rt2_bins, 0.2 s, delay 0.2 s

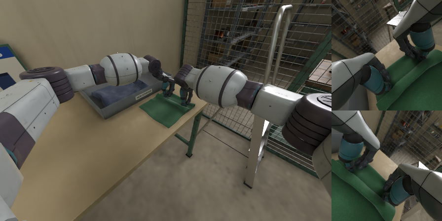R 852 239 827, -6 0 -100, 100 -2 -6, 7, tips 21 44 153, 30 72 154, 6 72 154. L 880 380 826, -7 3 -100, -92 38 7, 6, tips 21 -45 153, 30 -70 155, 6 -71 154. Base. Head 29 41. Camera 230 40 1321, 66 36 -66, 48 -88 0

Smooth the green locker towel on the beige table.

0 126 127 128 127 127 128 214 128 126 129 128 131 129 128 131 128 126 129 128 127 128 127 218 128 130 128 128 125 128 128 126 128 128 128 128 128 128
